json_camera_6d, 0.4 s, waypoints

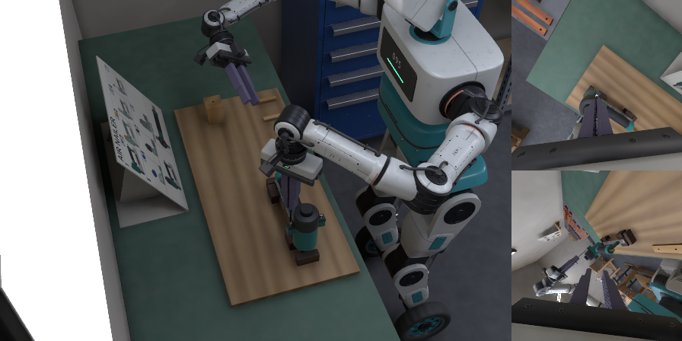R -15 -190 1785, 41 85 -33, 61 2 79, 26. L 81 74 1554, 3 65 76, -86 -37 35, 3. Base. Camera 1487, -3 -65 -76
{"right": {"position": [-0.015, -0.190, 1.785], "rotation": [-0.682, 0.526, 0.509, 0.607, 0.017, 0.795], "gripper": 0.026}, "left": {"position": [0.081, 0.074, 1.554], "rotation": [-0.511, 0.660, -0.551, -0.859, -0.371, 0.352], "gripper": 0.003}, "base": [0.000, 0.000, 0.000]}

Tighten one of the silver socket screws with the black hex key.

{"right": {"position": [-0.015, -0.190, 1.785], "rotation": [-0.682, 0.526, 0.509, 0.607, 0.018, 0.795], "gripper": 0.026}, "left": {"position": [0.082, 0.073, 1.553], "rotation": [0.350, 0.700, -0.622, -0.936, 0.291, -0.199], "gripper": 0.004}, "base": [0.000, 0.000, 0.000]}
